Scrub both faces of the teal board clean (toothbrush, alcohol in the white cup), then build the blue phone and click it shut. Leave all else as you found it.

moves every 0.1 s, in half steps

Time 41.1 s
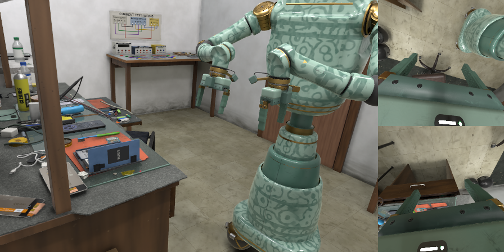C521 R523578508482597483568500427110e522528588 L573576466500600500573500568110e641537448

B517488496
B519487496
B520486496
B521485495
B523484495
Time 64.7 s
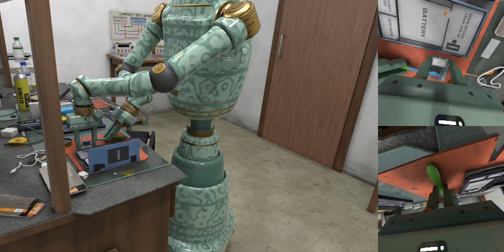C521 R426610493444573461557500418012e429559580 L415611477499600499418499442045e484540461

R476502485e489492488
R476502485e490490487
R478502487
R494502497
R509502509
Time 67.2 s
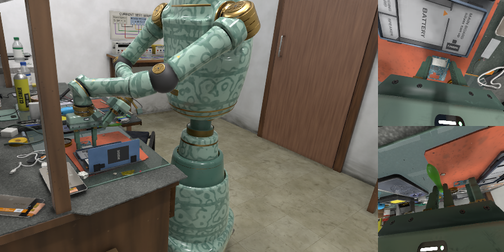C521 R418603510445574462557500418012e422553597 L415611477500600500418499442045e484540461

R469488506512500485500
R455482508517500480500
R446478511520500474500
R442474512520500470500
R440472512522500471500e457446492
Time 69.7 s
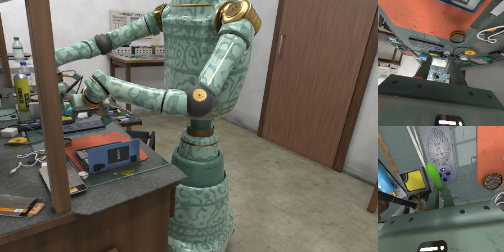C521 R376595519510599508558501419012e403529578 L411581481448562559424497435045e511552442

R502478502 L496462501529498522500
R502450500 L496460501527498524500
R502426498498500498500 L498460502527498524500
R504416497495504493500 L498460502527498524500
R508434487488510484500 L498460502527498524500
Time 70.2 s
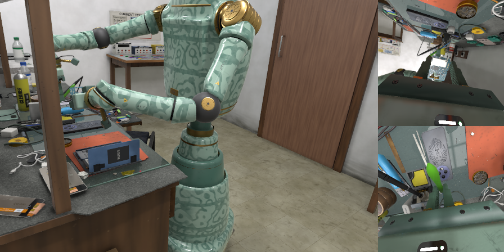C521 R377578518514599505556496417012e400522580 L410570480436532570425498433045e516557446

R513456478483514478500 L498460502527498522500
R516466474479516475500 L498460500527498522500
R516468474479516475500 L500460500525496522500
R514468474479518473500 L500468500522498517500
R514466474479518473500 L500478500514498514500
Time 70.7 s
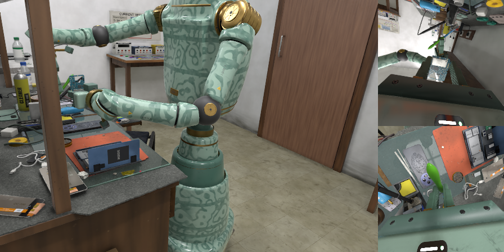C521 R381569511536592482538468413012e400520581 L409560480432503573427500432045e518562453

R513466476477516475500 L500488500507500507500
R513466476477516475500
R513466476479518475500 L502500500500500500500
R514466474479518475500
R514464474477516473500
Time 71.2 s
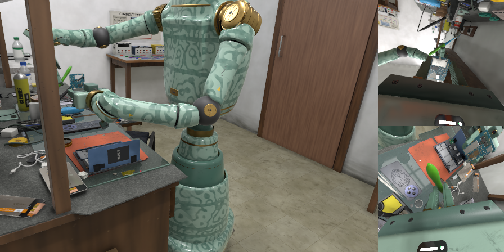C521 R384560504551575457514444418012e400521584 L409559480431500573427500431045e518563454

R514464474477516473500 L500498502
R511464475479516475500
R511464475479516475500
R509462475479518475500
R509462475479518475500
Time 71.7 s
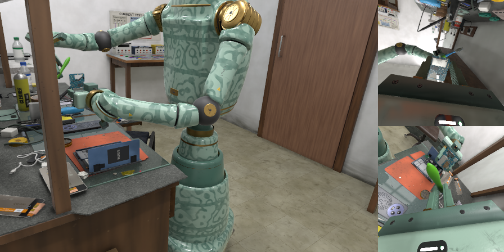C521 R387550496558550436486429431012e402526586 L409559480431500573427500431045e518563454

R509462477477516475500
R509464477477516473500
R509462477479518473500
R507462477479516475500e522540503
R504470482482514481500e521538497
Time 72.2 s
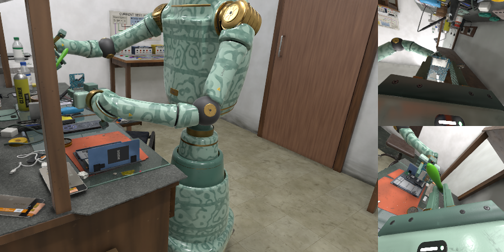C521 R389540490555522420459423451012e405533588 L409559480431500573427500431045e518563454

R506480489488510486500
R503488494
R502496498498500498500
hold
hold
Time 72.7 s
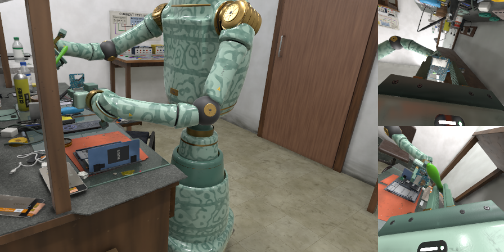C521 R389538489554517417454423455012e407536588 L409559480431500573427500431045e518563454

hold
hold
hold
R518504502504508503500
R535508507507514507500
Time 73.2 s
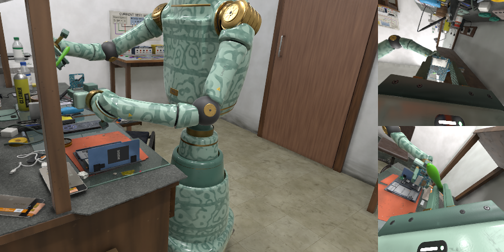C521 R392539489550519416453424455012e408537590 L409559480431500573427500431045e518563454

R553512513511520512500
R565516515514524514500
R571518516516526516500
R571514516514526516500
R564504507509518511500
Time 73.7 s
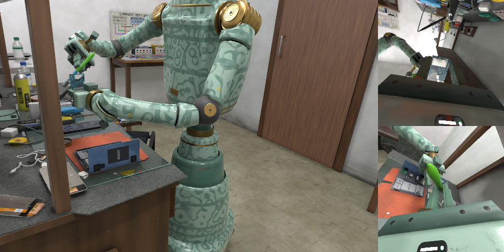C521 R409543492526536410453423456012e412536610 L409559480431500573427500431045e518563454

R553496495505510507500
R536490489
R522488489
R511500493
R504516497498498498500
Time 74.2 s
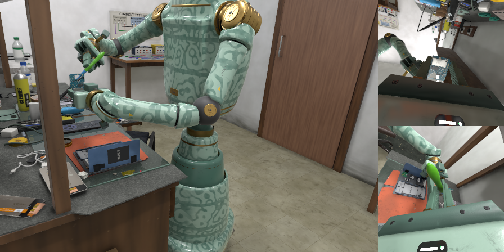C521 R416543490522538410454423456012e411535610 L409559480431500573427500431045e518563454

R502524498
R502524498498496498500 L500498502
R504524499498496498500
R504524499498496498500
R502524498498496498500
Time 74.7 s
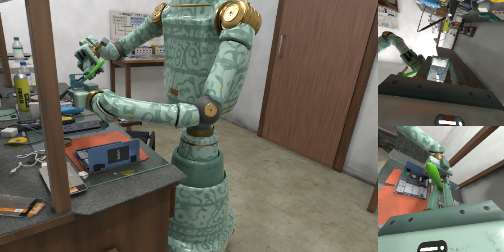C521 R416549490525536410454423456012e413538610 L410559480431501573427500431045e518563454

R502520498498496498500
R502504500498496498500
R504486501498496498500
R504476499
R504472499496496497500
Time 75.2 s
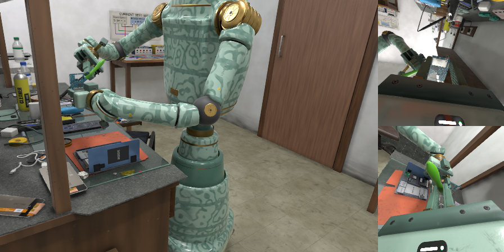C521 R416548490527536411453424456012e413538610 L410559480431500573427500431045e518563454

R504472499496496497500
R502472498496496499500
R502472498496496499500
R502476498498496498500
R502494500498496498500
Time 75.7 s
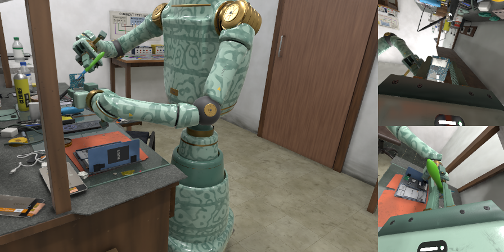C521 R416542490530534411454423455012e411536609 L409559480431500573427500431045e518563454

R502512500
R502522498498498498500
R502524498498498498500
R504526499498496498500
R504526501498496498500
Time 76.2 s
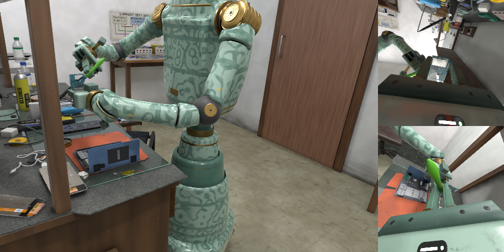C521 R416548490532532411454423456012e414539609 L410560480431501573427500431045e518563454

R504524501498496498500
R502520498498496498500
R502504498
R502486500498498498500
R502476500498496498500
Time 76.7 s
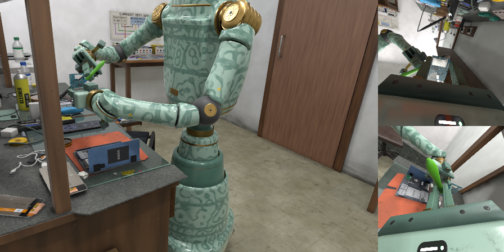C521 R416549490534530411453423456012e415541608 L410559480431500573427500431045e518563454

R502474498
R504474499498496498500
R504472499496496497500
R502472498
R502478500496496499500
